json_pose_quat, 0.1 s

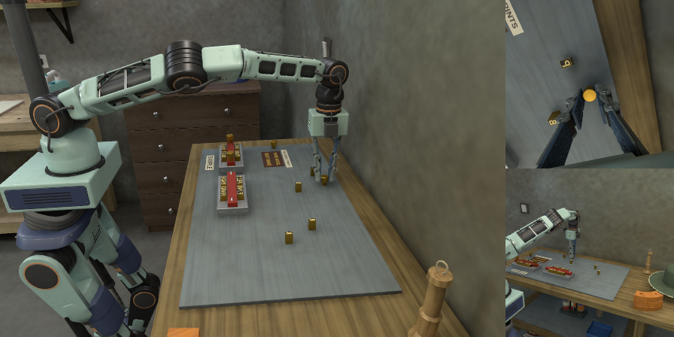R 706 -24 44, 0 0 -100, 100 -5 0, 22. Base. Camera 460 -929 517, 5 90 -44, 100 -7 -3
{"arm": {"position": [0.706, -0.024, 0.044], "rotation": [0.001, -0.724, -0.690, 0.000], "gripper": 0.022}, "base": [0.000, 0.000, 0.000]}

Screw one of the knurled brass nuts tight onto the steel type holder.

{"arm": {"position": [0.706, -0.024, 0.048], "rotation": [0.001, -0.724, -0.690, -0.001], "gripper": 0.010}}
